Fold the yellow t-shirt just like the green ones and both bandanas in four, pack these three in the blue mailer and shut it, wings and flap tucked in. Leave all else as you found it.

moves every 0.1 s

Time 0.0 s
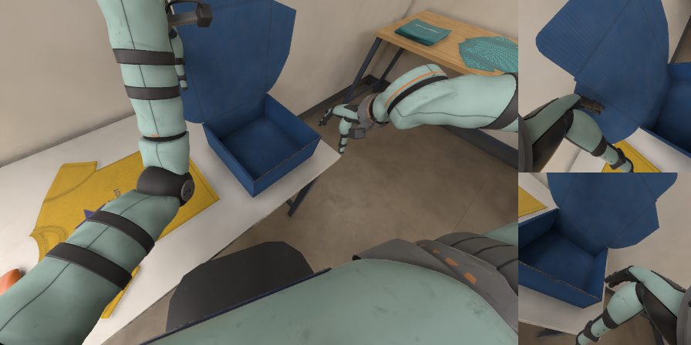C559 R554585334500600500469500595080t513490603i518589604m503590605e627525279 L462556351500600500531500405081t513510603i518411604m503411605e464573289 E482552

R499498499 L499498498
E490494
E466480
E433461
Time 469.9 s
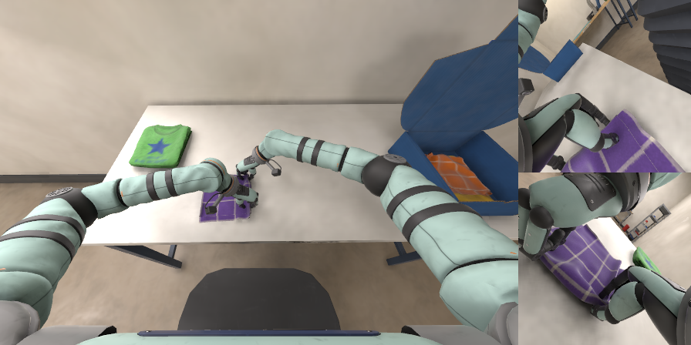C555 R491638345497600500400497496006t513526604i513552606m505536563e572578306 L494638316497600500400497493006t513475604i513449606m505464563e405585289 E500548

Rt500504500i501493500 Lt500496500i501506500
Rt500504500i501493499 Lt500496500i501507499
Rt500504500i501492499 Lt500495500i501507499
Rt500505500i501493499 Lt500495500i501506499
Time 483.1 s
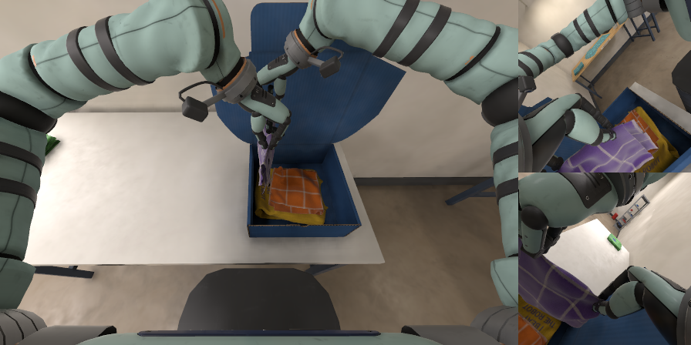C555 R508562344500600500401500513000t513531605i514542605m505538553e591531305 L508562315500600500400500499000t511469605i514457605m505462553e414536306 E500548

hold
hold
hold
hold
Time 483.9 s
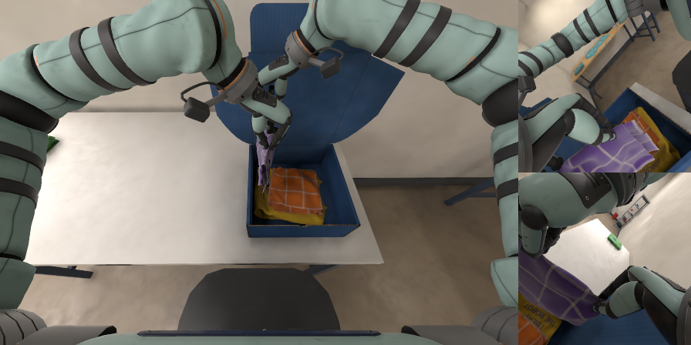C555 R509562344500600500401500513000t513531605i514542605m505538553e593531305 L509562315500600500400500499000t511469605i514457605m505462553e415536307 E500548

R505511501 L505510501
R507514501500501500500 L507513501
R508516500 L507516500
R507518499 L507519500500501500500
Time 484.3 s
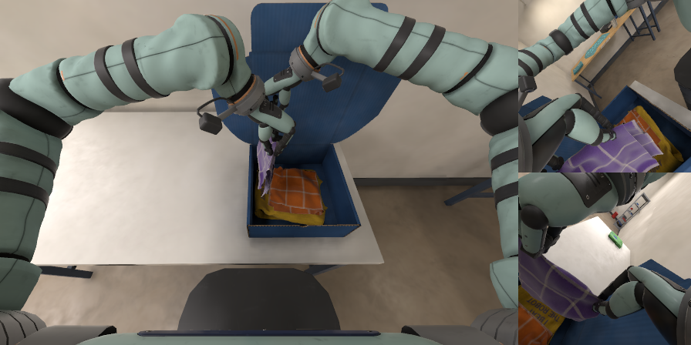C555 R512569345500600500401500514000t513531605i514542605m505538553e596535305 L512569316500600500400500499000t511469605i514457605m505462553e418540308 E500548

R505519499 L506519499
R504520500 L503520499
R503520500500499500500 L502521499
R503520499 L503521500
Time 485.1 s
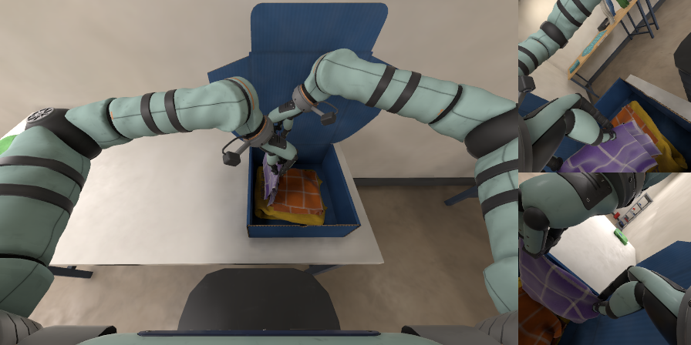C555 R517588345500600500401500512000t513531605i514542605m505538553e600546303 L517588316500600500400500500000t511469605i514457605m505462553e422553309 E500548

R514515499500499500500 L514515498
R515514499500498500500 L515514499
R515512499 L514512499
R514509499 L513510499
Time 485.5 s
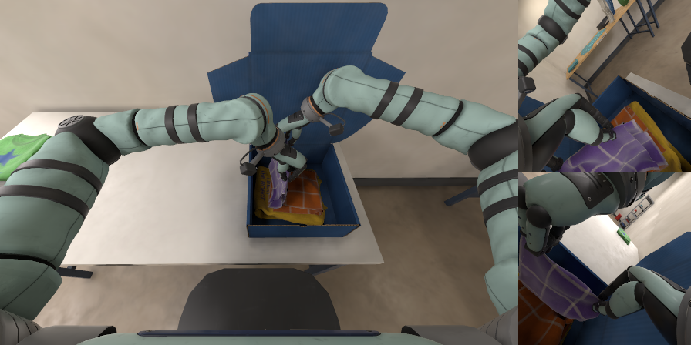C555 R522594345500600500400500510000t513531605i514542605m505538553e604551300 L522594316500600500400500500000t511469605i514457605m505462553e427557310 E500548

R511506499500499500500 L511506498
R508504498 L508503498
L504501499
R500499499
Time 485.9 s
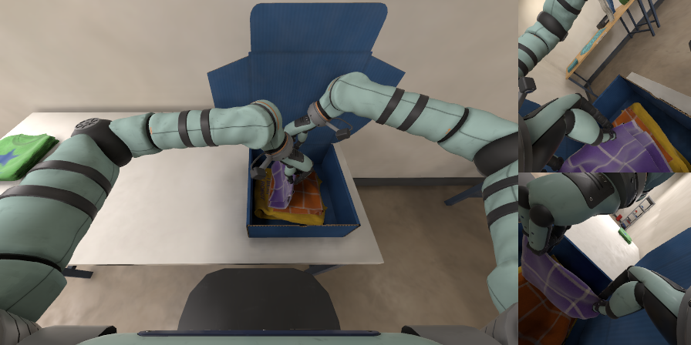C555 R527598345499600500400499509000t513531605i514542605m505538553e606552299 L527598316500600500400500500000t511469605i514457605m505462553e431559311 E500548

hold
hold
hold
hold
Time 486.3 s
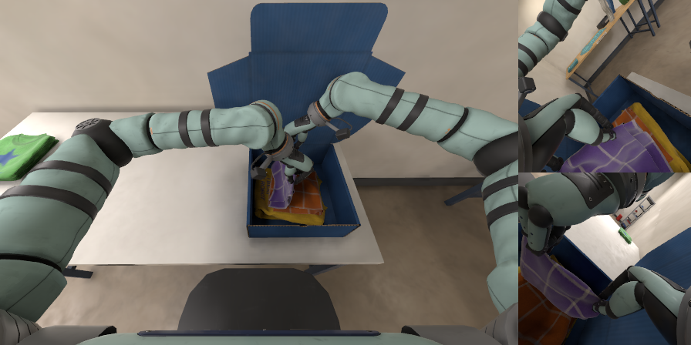C555 R527598345499600500400499509000t513531605i514542605m505538553e606552299 L527598316500600500400500500000t511469605i514457605m505462553e431559311 E500548

R503502499500500499500 L503502498
R506505499500500498500 L506506498
R509509499500499498500 L509509499500500499500
R511512498500499497500 L511511499500500498500
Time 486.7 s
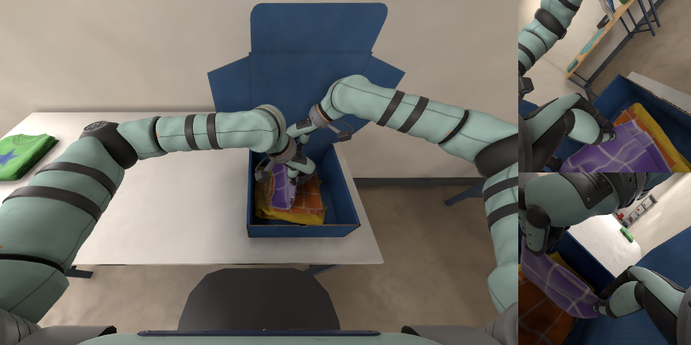C555 R530600345502600500400502508000t513531605i514542605m505538553e607553298 L530600316501600500400501500000t511469605i514457605m505462553e434561311 E500548

R513514498500500496500 L513514498500500498500
R514515499500500496500 L514515498501500497500
R515515499500499496500e502504498 L514516498501500497500
R515516498500499496500e502503498 L515516498
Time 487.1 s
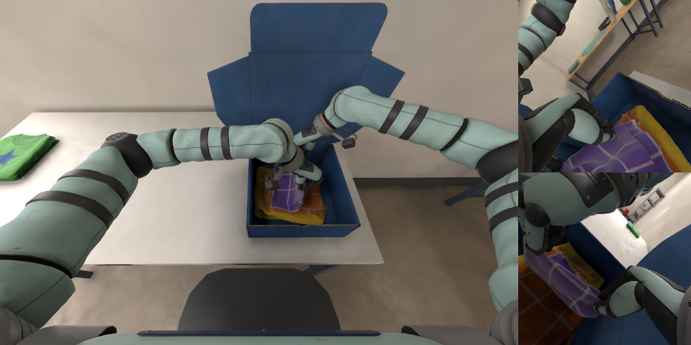C555 R535607345507600500401507508000t513531605i514542605m505538553e609555296 L535607316504600500400504501000t511469605i514457605m505462553e438567310 E500548

R514516498500499496500e502503498 L514516499500499498500
R513516498499498495500 L514516498500499497500
R513516498499498495500 L514516498501500497500
R513517499500498495500 L513517498501500497500
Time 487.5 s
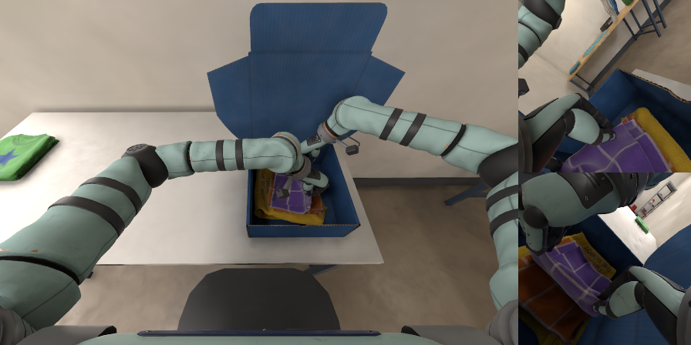C555 R542615345513599499401513505000t513531605i514542605m505538553e610557295 L542615315507600500400507500000t511469605i514457605m505462553e444574308 E500548

R513517499500498495500 L513517498500500497500
R512516498500498495500 L512517499500500497500
R511516498500498495500 L511516499501500497500
R509514499500498496500 L509514498501500497500
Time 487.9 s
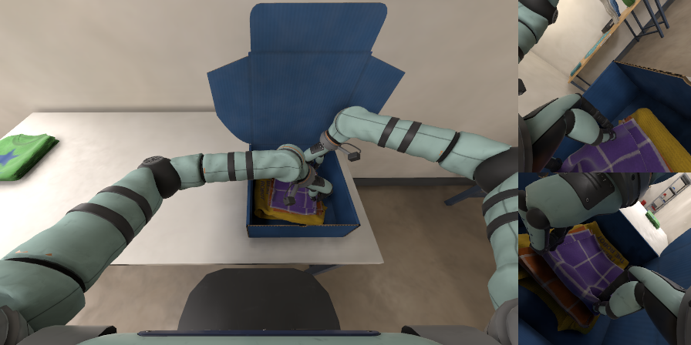C555 R549624344521598499402521502000t513531605i514542605m505538553e610559295 L549624315511599500401511500000t511469605i514457605m505462553e449580305 E500548

R507511499501498497500 L507511499
R505508499501499498500 L505508499500500498500
R502503499 L502503499
hold
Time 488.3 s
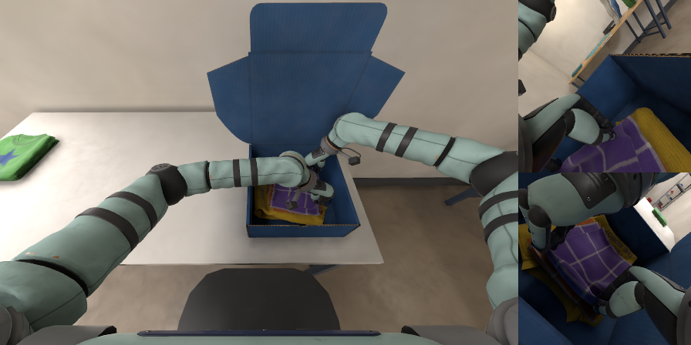C555 R552628345524597500403524500000t513531605i514542605m505538553e610561294 L552628315514599500401514500000t511469605i514457605m505462553e451583303 E500548

hold
hold
L499499499
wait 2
R498498499
hold
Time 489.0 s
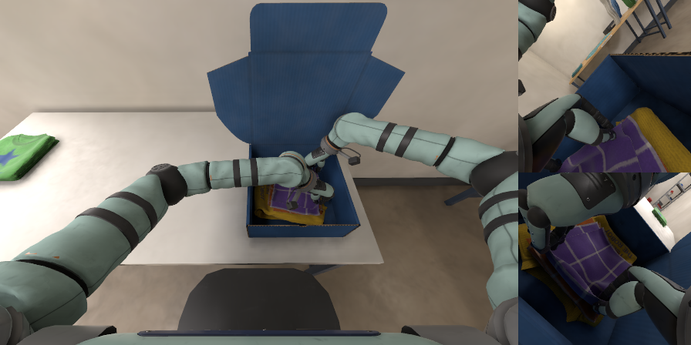C555 R552628345524597500403524500000t513531605i514542605m505538553e610561294 L552628315514599500401514500000t511469605i514457605m505462553e451583303 E500548

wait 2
Rt503525489i505477488 Lt505475489i505524488
R500499499t501513494i502489495m500499503 Lt503486494i502511494m500501503
Rt500497499i499507500m500498506 Lt502503498i499491500m500502506
Rt500489499i499516500m500500506 Lt502510499i499484500m500500506
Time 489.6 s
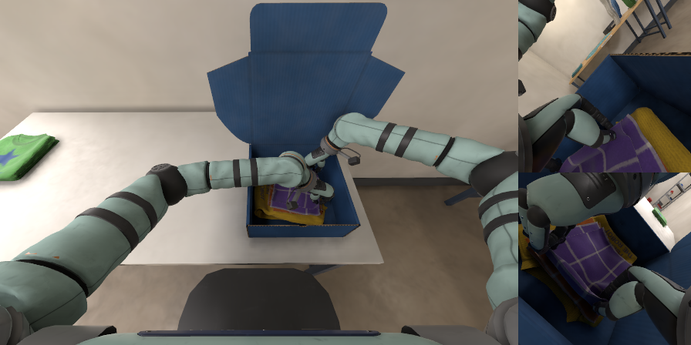C555 R552628345524597500403524500000t513530604i514544605m505536555e610561294 L552628315514599500401514500000t511469604i514456605m505464555e451583303 E500548

Rt500488500i499517499m500500505 Lt502512500i499483500m500500504
Ri499512500m500501503 Li499489500m500500502
Rt500497500i500504500 Lt500504500i500496500m500500502
Rm500500502 Lm500500502
R499499499i500499500 L500499499i500501500m500500502
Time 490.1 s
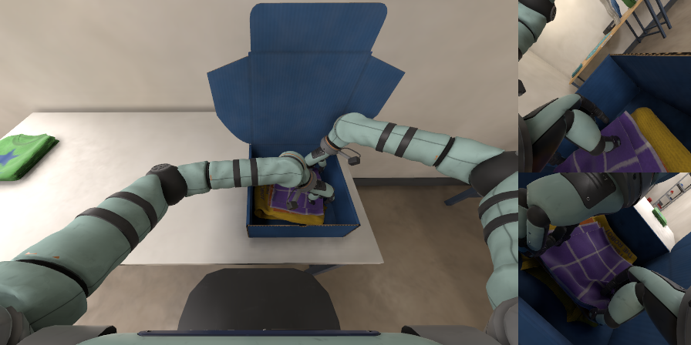C555 R552628345524597500403524500016t513519604i513559605m505537561e610561294 L552628315514599500401514500016t513480604i513440605m505464560e451583303 E500548

R500499499 Lm500500502
R500500499t500503500i500499500 L500500499
R500500499t500508499i500494499m500500499 L500500499
R500500499t501512497i501489497m500500497 L500500499
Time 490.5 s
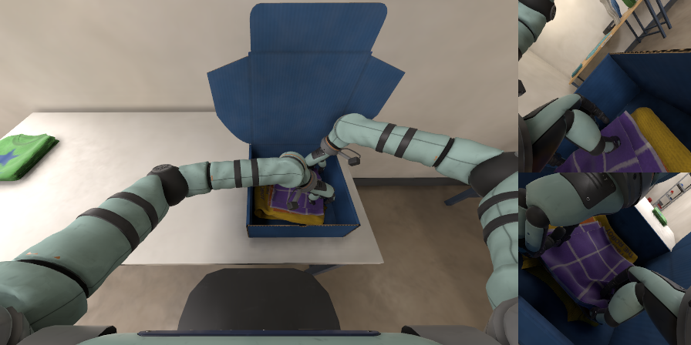C555 R552629345524597500403524500012t513522604i513557605m506537562e610562294 L552629316514599500401514500016t513481604i513441605m505464562e452583303 E500548

R501499499t501509498i501491498 L500500499
R500499499t500503500i500497500m500500497
R500499499t500498501i500502501m500500497 L500499499
hold
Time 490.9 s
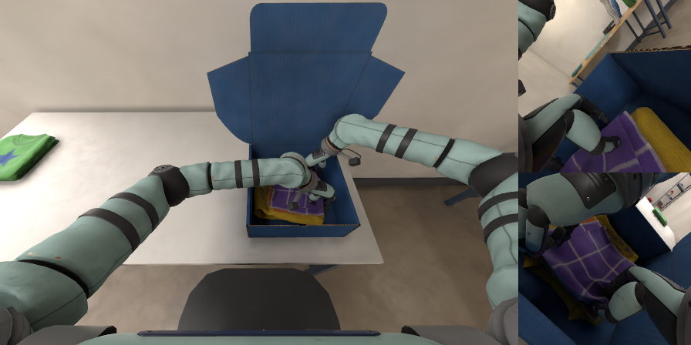C555 R553629345524597500403524500001t513529603i514550604m506537558e610562294 L553629316514599500401514500016t513481604i513441605m505464562e452584303 E500548

Ri500502501
R499499499t499498501i499502501
Rm500500501
Rm500500502
R499497499m500500503
R500492499 L499492498
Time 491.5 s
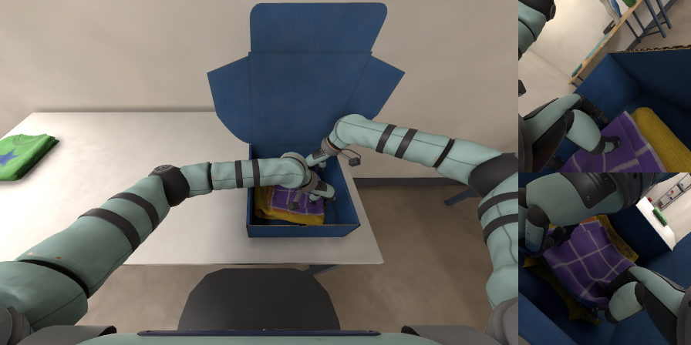C555 R553629345524597500403524500006t513526604i513553605m506536558e610562294 L553629316514599500401514500016t513481604i513441605m505464562e452584303 E500548

R500484499500500501500 L500484498
R499474498500501504500m500500501 L499475499500500501500
R498466498500501506500t500494500i500505500m500500502 L498467498500500502500
R495464497500502507500 L494463496500500504500
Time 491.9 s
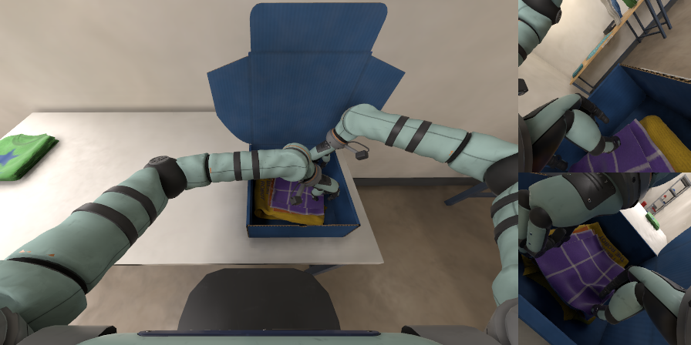C555 R552619345519598500402519501007t513525604i513554605m506536560e613557292 L552619315512599500401512500016t513481604i513441605m505464562e452578306 E500548

R490464495500504508500m499500502 L489463495500500505500
R486465493500506509500 L486465493500500506500
R485467492500507509500m500500501 L485467492500500506500
R487474492500506508500 L487474492500500505500
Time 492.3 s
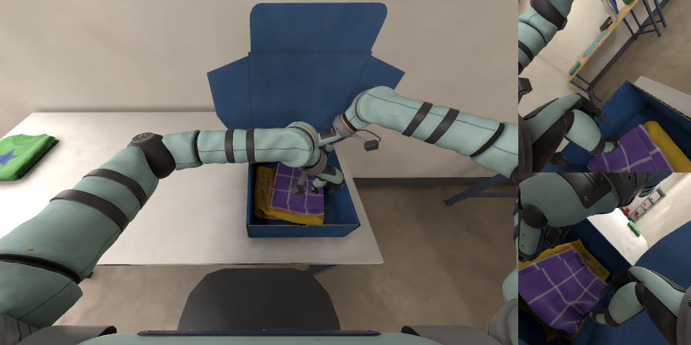C555 R547604342506600500401506510014t513521604i513558605m505536562e617552289 L547604313504600501400504500016t513481604i513441605m505464562e449565310 E500548

R490482493500504506500 L490482494499500504500
R494490496500503504500i500501500 L494490496499500503500
L497496498
hold
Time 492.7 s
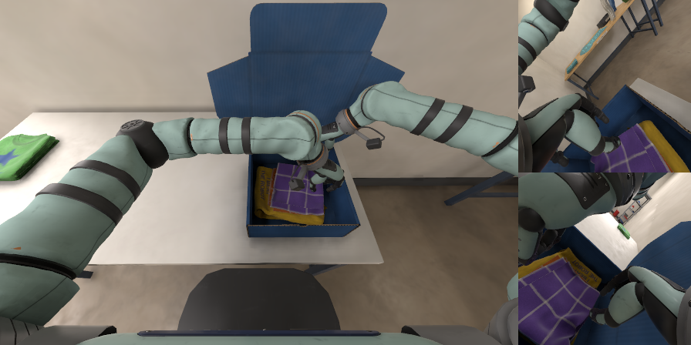C555 R544600341500600500401500515014t513520604i513559605m505536562e618551288 L544600312500600500400500500016t513481604i513441605m505464562e448560312 E500548

hold
L499498499
B495494500
B487482501
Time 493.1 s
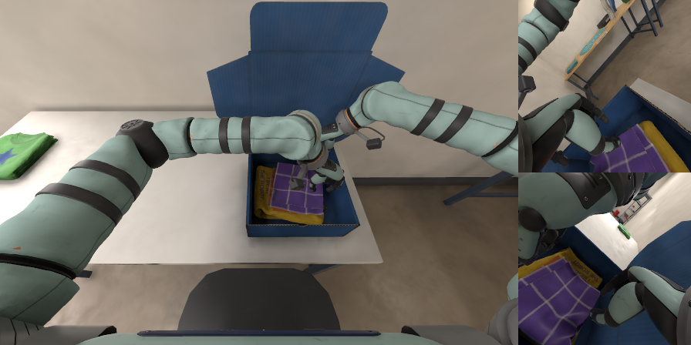C555 R545600340500600499401500514015t513520604i513559605m505536562e619551287 L545600311500600499400500500016t513481604i513441605m505464562e449560311 E500548

B478471501
B471463501
B468458501
B468458501
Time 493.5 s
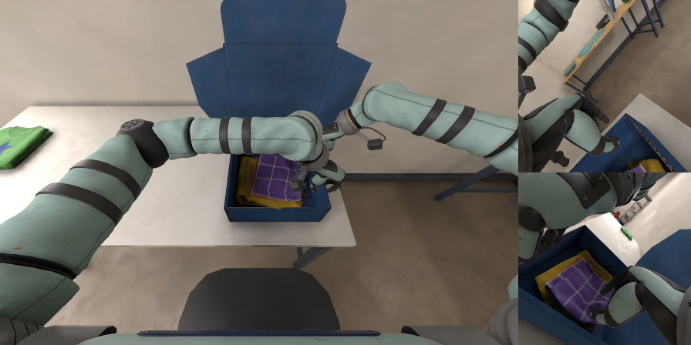C555 R545599340499600500401499514015t513520604i513559605m505536562e619551288 L545600311500600500400500500016t513481604i513441605m505464562e448560312 E500548

B472464501
B479473501
B489485501
hold
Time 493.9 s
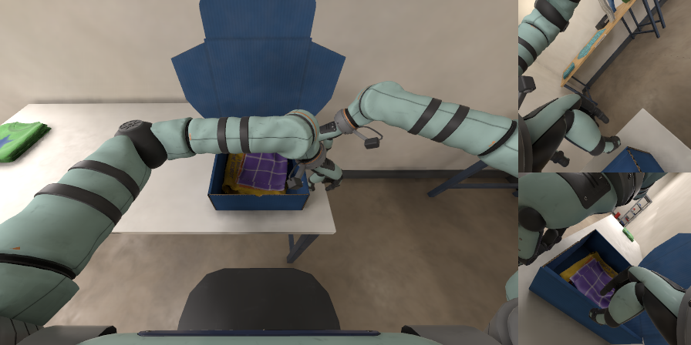C555 R543600342499600500401499514015t513520604i513559605m505536562e615551291 L543600313499600500400499500016t513481604i513441605m505464562e445561313 E500548

hold
hold
hold
hold
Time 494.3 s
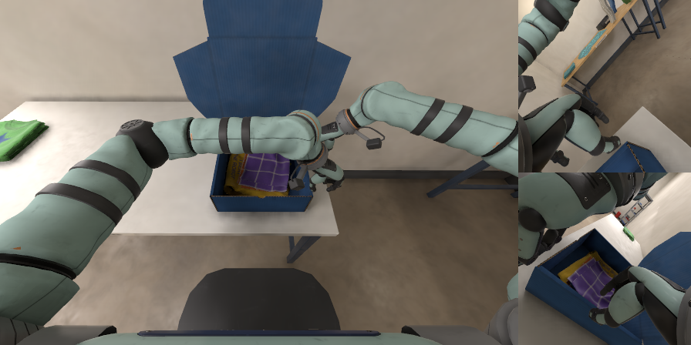C555 R545600341500600500401500514015t513520604i513559605m505536562e619551288 L544600311500600500400500500016t513481604i513441605m505464562e449560311 E500548

hold
hold
hold
hold
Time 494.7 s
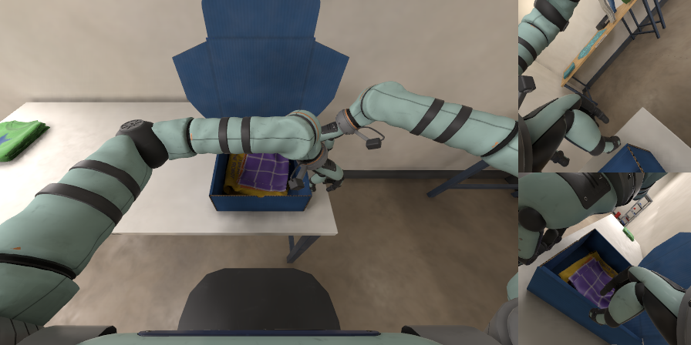C555 R544600341500600500401500514015t513520604i513559605m505536562e618551288 L544600312500600500400500500016t513481604i513441605m505464562e448560312 E500548

hold
E500493
E500474
E500453
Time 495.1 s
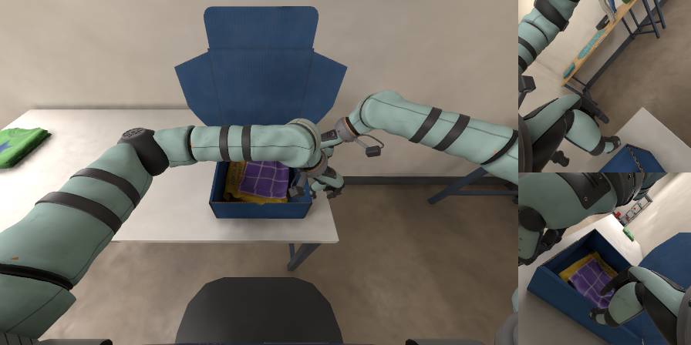C552 R544601340499600500401499514015t513520604i513559605m505536562e618552287 L544601311500600500400500500016t513481604i513441605m505464562e448561311 E500545

E500447
E500461
hold
hold
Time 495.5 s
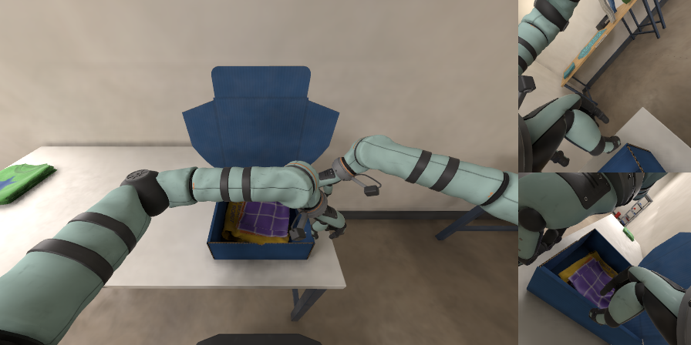C542 R544603338500600500401500514015t513520604i513559605m505536562e618554285 L544603309500600500400500500016t513481604i513441605m505464562e448564309 E500535

hold
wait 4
Rt500496501i500504501m500500503
Rt500487502i500514502m499503518
Rt500478501i501523501m498521536
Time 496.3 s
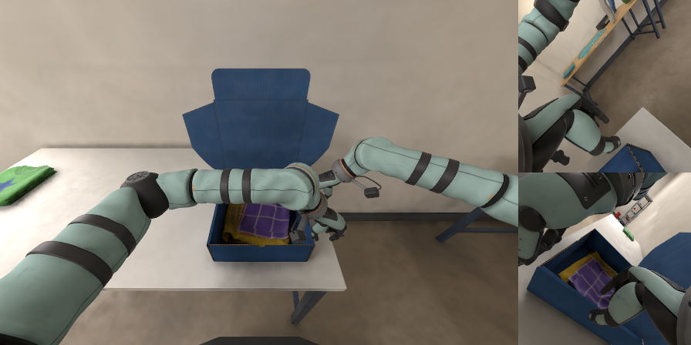C542 R544603338499600500401500514022t512516605i513565606m505536568e618554285 L544603309500600500400500500016t513481604i513441605m505464562e448564309 E500535

Rt500476499i504522499m498541537
Rt500481497i505516497m499548523
Rm500534507
Rm500517500
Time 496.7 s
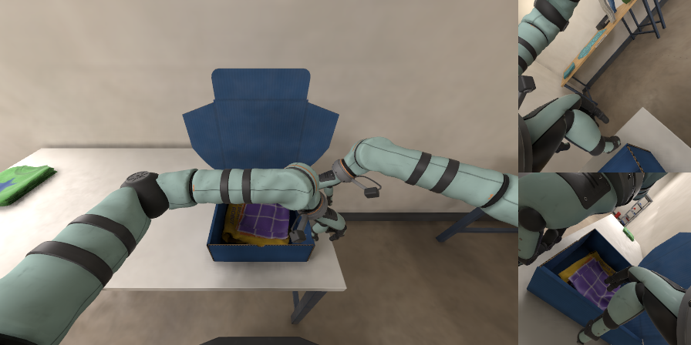C542 R544603338499600500401500514078t512493604i517587605m503579606e618554285 L544603309500600500400500500016t513481604i513441605m505464562e448564309 E500535

hold
hold
Lt500502501i500497501m500500502
Lt500510502i500488502m499499513
Lt500520501i501479500m498485532
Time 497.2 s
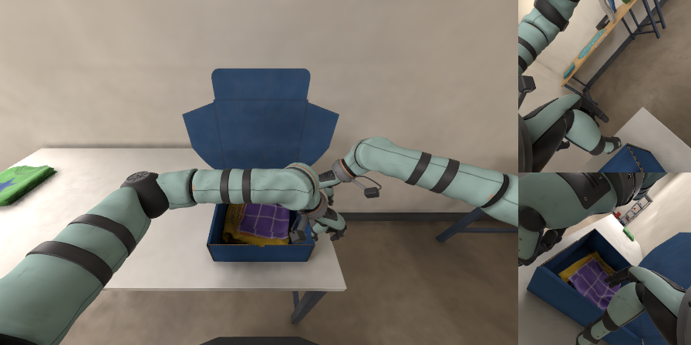C542 R544603338499600500401500514080t512490603i518589604m503589605e618554285 L544603309500600500400500500021t513484605i513436606m505464566e448564309 E500535

Lt500525499i504477499m497457539
Lt500520497i503483498m499453528
Li504490498m500463510
Li502496499m501481500
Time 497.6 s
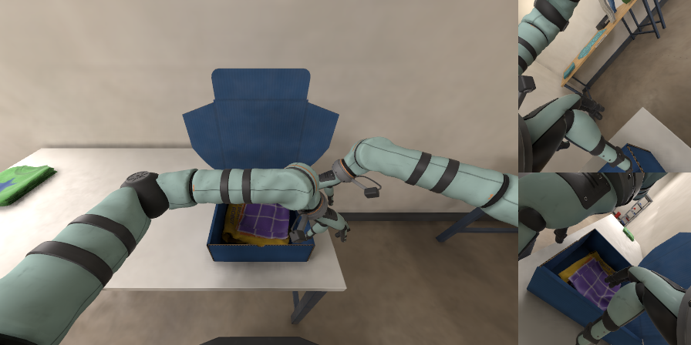C542 R544603338499600500401500514080t512490603i518589604m503589605e618554285 L544603309500600500400500500081t513509604i516412605m503418606e448564309 E500535

hold
hold
R500492499500502500500t500510501i500495501m500495500 L491497501499498498500t500491501i500505501m500506500
R501485500500504501500t500515501i500490501m500489500 L482494505497495495500t500485501i500511501m500512500
